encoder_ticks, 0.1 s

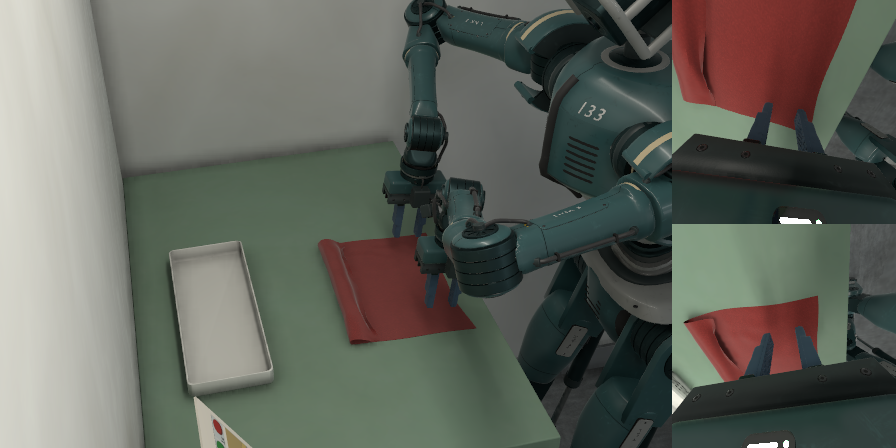R joints 86 63 -115 135 -120 70 -12, 322 -228 42, 14 0 -99, -99 -1 -14, 32. L joints 85 11 -109 115 68 -76 18, 321 -10 41, 13 -1 -99, -99 0 -13, 32. Torso joints 453. Base. Camera 743 1243 1099, -16 -81 -56, -98 21 -3
3026,2764,744,3581,680,2846,1913,32,3011,2179,806,3357,2827,1182,2255,32,453,0,0,2048

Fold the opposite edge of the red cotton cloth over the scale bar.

3044,2775,725,3613,764,2871,1904,32,3000,2181,821,3386,2901,1186,2260,32,453,0,0,2048
